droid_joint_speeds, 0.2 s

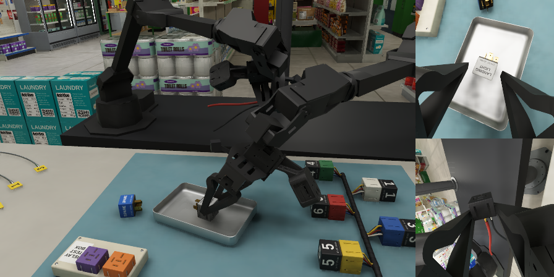R joints 59 40 57 39 105 142, 191 -8 969, -71 1 -71, 70 18 -69, 29. L joints 47 58 37 20 56 119, 482 -75 879, 13 -56 -82, -96 13 -24, 50. Camera 912 37 1196, -88 -24 -41, -24 97 -4

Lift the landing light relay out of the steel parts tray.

[0.05, 0.02, 0.01, 0.16, 0.01, 0.04, 0.71, 0.00, 0.08, -0.13, -0.04, 0.03, 0.02, 0.24]
